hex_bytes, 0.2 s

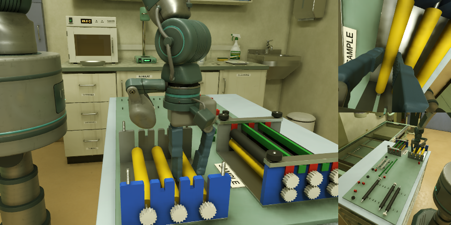R 26 258 466, 1 100 0, -98 1 -19, 24. Base. Camera 296, 0 28 96, 100 -1 0

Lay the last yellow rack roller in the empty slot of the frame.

7FE8038097FB80880C9F7800800800
